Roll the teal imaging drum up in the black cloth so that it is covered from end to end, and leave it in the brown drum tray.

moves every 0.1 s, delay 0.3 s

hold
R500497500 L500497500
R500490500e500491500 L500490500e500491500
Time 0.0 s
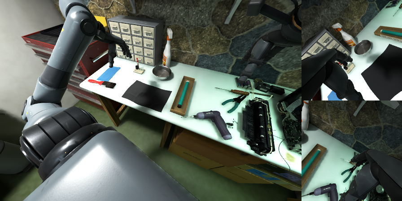C551 R577545316501600499561500579096t517487622i529606624m506607625r482607621e616525231 L464565368501600500440501420096t517513622i529394623m506393625r482393621e402577301 E537551

R500483500e500482500 L500482500e500482499
R500480499e501478499 L500479499e500479499
R500483499e500482499 L500483499e500482499
R500489500e500489500 L500490500e500489499
hold
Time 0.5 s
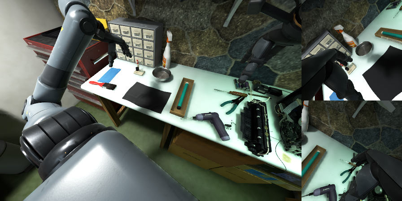C551 R577545317501600499561500579096t517487622i529606624m506607625r482607621e616526231 L464564368501600500440501420096t517513622i529394623m506393625r482393621e402578302 E537551

hold
hold
hold
B500500501
B498500507
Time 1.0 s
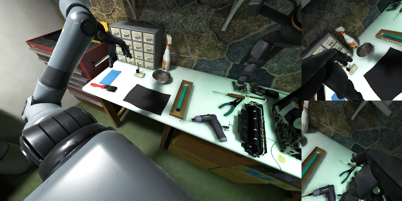C551 R577546317501600499561500579096t517487622i529606624m506607625r482607621e616525231 L464565368501600500440500420096t517513622i529394623m506393625r482393621e402577301 E537551

R500500500 B495500519
B491500534
R497499499 L497500499 B488499548
L496500499 B485499558
R497499500 B483499565
L499499499 B482499569
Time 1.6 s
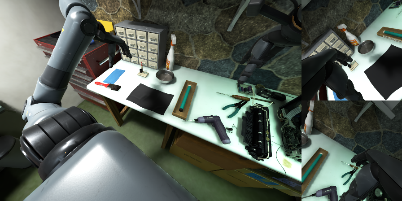C551 R577546317500600499561500579096t517487622i529606624m506607625r482607621e615525231 L464565368500600500440500420096t517513622i529394623m506393625r482393621e402577301 E537551

B481499574
B481498575
B481498572
B483499566
B484499558
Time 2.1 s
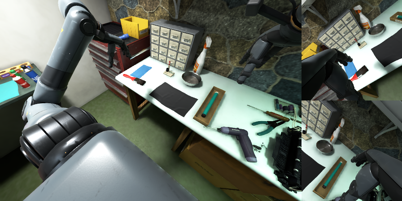C551 R576546317501600499561500579096t517487622i529606624m506607625r482607621e616525231 L463565368501600500440500420096t517513622i529394623m506393625r482393621e402577301 E537551

B487499550
B490499539
R502500500 L502500500 B493499525
B497500511
R503501499 L503500500
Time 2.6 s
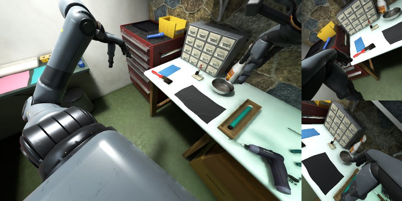C551 R576545317501600499561500579096t517487622i529606624m506607625r482607621e616525232 L464565368501600500440501420096t517513622i529394623m506393625r482393621e403577301 E537551

hold
hold
hold
R498499500
hold
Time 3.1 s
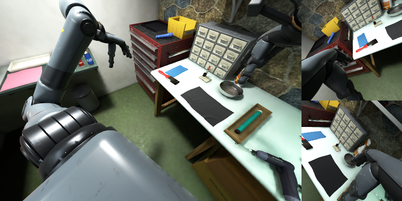C551 R577546316501600499561500579096t517487622i529606624m506607625r482607621e616525231 L464565368501600500440501420096t517513622i529394623m506393625r482393621e402577301 E537551

hold
hold
E489499
E464496
E430492
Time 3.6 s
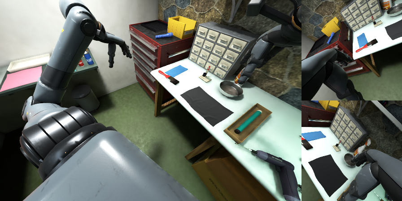C551 R577546317501600499561500579096t517487622i529606624m506607625r482607621e616525231 L464565368501600500440501420096t517513622i529394623m506393625r482393621e402577301 E537551

E399488
E378486
E373485
E384486
E409489
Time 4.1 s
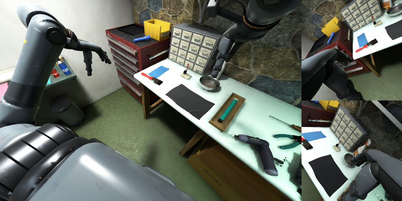C550 R560546328501600499545500589096t517487622i529606624m506607625r482607621e614525252 L440566358501600500455501410096t517513622i529394623m506393625r482393621e391578282 E527550

E445494
hold
hold
hold
hold
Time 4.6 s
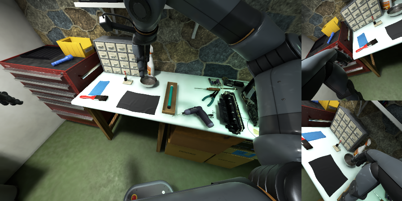C546 R490547342501600500484500599096t517487622i529606624m506607625r482607621e579527312 L376567295500600501517501401096t517513622i529394623m506393625r482393621e382579205 E490546

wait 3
Rm500493500r500499500
Rm500467495r502480501
Rm500445474r504449488
Ri500499500m500449458r505438458
Rm500472461r503458448
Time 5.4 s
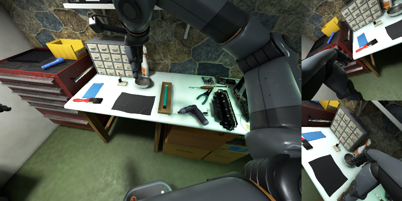C546 R487548342501600500481500598096t517487622i529606624m506602625r482605621e577527315 L374567291500600501520501402096t517513622i529394623m506393625r482393621e383579201 E489546

Rr500485461
Rm500497492
Rm500500495r500500495
Rm500500496
Lt517491502i501493497m500497500
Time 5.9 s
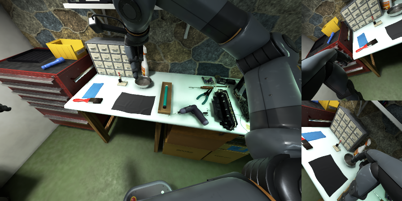C546 R487548342501600500481500598071t517487622i529605624m506544579r487540570e577527315 L374567291500600501520501402096t517513622i529394623m506393625r482393621e383579201 E489546

Lt548462497i502482491m500484497r499493497
Lt559432480i503470480m500472491r498480491
Lt538413460i503472478m500464482r497475487
Lt496419455m500472481r497474482
Lt478448470i501494493m500486489r498486489
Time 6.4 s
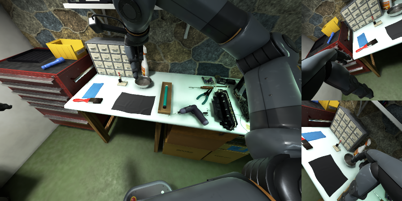C546 R487548342501600500481500598071t517487622i529605624m506544575r487540567e577527315 L374567291500600501520500402093t551492623i530382618m506382623r482389619e383579201 E489546

Lt479477488i500497496m500493493r499491491
Lr499495494
Rt500503501i499492502 L501501500t495497499
Rt500508502i499487502 L508507502501502499500i500499499
Rt500512502i499485501 L516515505503504499500
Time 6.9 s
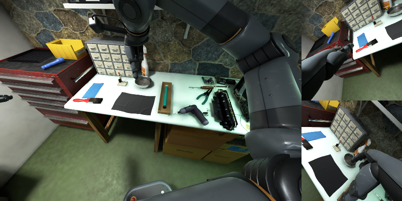C546 R487548342501600500481500598071t517487622i529605624m506544575r487540567e577527315 L374567291500600501520501402028t561399575i533359598m506348603r478359600e383579201 E489546

Rt500510501i499489500 L524524508504506498500t501500500
Rt500511500i499490500 L529528510505507497500
Rt500509500i499489500 L523521507504505498500
Rt500510500i499489500 L513511503502503499500
Rt500510500i499489500 L508507502501502499500t498499500
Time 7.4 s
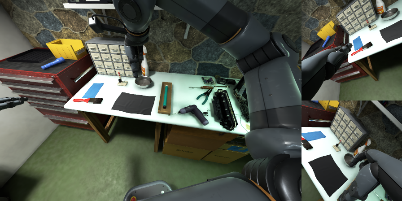C546 R487548342501600500481500598050t517500624i527588625m506544575r487540567e577527315 L382575294503600505514505401028t560397574i533357596m506347602r478356597e385584199 E489546

Rt500509500 L507507503501501499500
Rt500508500i500494500 L507507503502501499500
Rt500508500i500495500 L507506502502502500500t501500500
Rt500509500 L507506502501502500500t501500500
Rt500504499i499493498r500500499 L503506500501500500500e498482481
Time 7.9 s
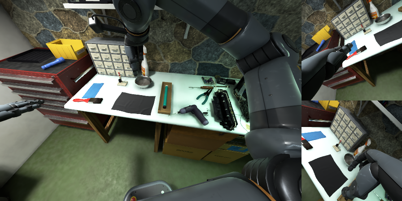C546 R487548342501600500481500598027t517514624i526572625m506544575r487540567e577527315 L388581296505599509509508401028t559397574i533357596m506347602r478356597e389589197 E489546

Rt501513497i499485496m500500497r500500497 L500506499501500500500e490442458
Rt500502500i500501500m500501500r500501500 L506507501501502499500t499500500e488414456
Rm500500501r500500501 L509507501502502499500t498499500e495411469
Re499502501 L510508503502502499500e501418483
R501500501 L511508506501503498500e501441496
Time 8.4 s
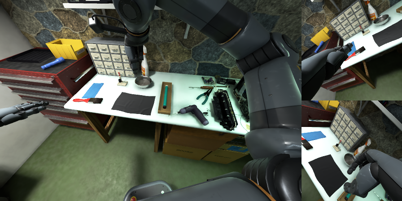C546 R487548342501600500481500598008t518527623i525559623m506544573r487540565e577527315 L391585297505599511507510401028t560397574i533357596m506347602r478356597e389579187 E489546

L508506505
L502504502t500500501
hold
Lt501500500
L500500499
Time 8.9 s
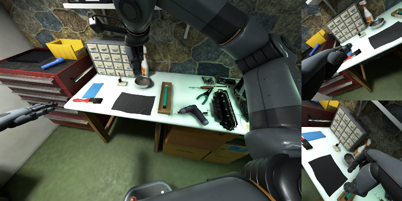C546 R487548342501600500481500598015t517525624i525568625m506544575r487540567e576527315 L395588299507599512503512401028t559397574i533357596m506347602r478356597e387544179 E489546

R500500500
hold
Lt498499500
hold
hold
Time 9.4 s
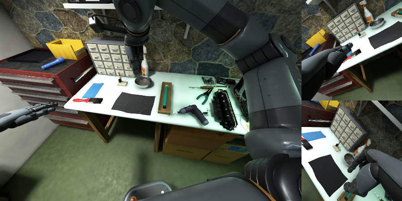C546 R487548342501600500481500598015t517525624i525568625m506544575r487540567e576527315 L395588299508599512503512401029t561398574i533357596m506347602r478356597e387544180 E489546

Lt500500501
hold
L497502500501500499500
L493505500502499499500
L490508501502498499500t499499500e501508497
Re501498499 L487512501503498499500t498499500e501514498
L485516502504498499500t499500500e501518498
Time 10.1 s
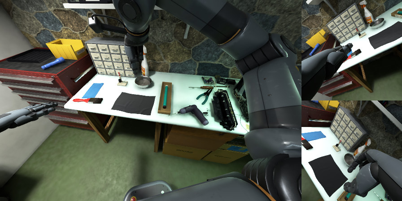C546 R487548342501600500481500598015t517525624i525568625m506544575r487540567e576527315 L395589299508599513503513401029t560397574i533357596m506347602r478356597e387545179 E489546

Re500498500 L484521502504497498500e501519498
L484527502504497498500t501500500e502524499
L485531503504498498500t500499500e502527501
L489537504504499498500e503529500
L494542505504499498500t499500500e504531502
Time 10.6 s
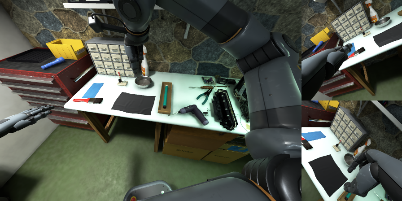C546 R487547342501600500481500598015t517525624i525568625m506544575r487540567e576527315 L388596301510598519508518402028t558397574i533357596m506347602r478356597e388552178 E489546

L500546506504500498500e505533504
R501500500 L507549508504502498500t498499500e506536507
L516552510504503498500
L525553512503504498500
L533552513503506499500
